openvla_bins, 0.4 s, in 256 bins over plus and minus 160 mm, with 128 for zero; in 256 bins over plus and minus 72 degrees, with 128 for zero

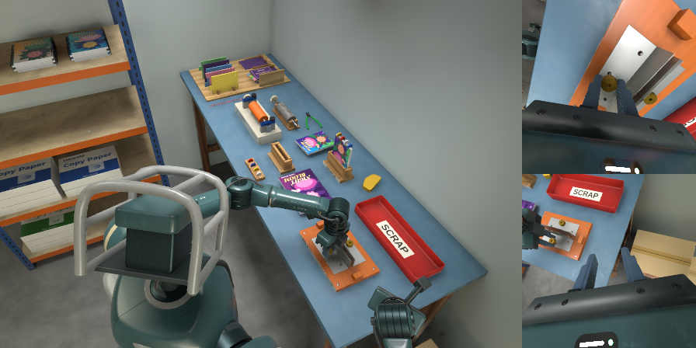R 333 314 876, 37 16 91, 81 43 -40, 40. L 227 254 1196, 0 71 71, 73 -48 48, 25. Base. Camera 1898, 0 -71 -71

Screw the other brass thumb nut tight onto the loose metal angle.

128 128 128 128 128 128 94 127 130 132 128 116 117 0 128 128 128
